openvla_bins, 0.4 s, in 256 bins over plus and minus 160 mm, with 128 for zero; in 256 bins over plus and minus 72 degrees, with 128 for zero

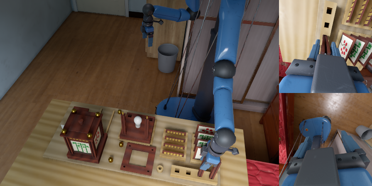R 54 -357 1662, 0 69 72, -34 -68 65, 94. L 292 318 1106, -17 65 74, 21 -71 67, 34. Base. Camera 1940, 0 -69 -72

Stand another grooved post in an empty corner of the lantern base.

128 128 128 128 128 128 255 127 128 128 128 128 128 1 128 128 128
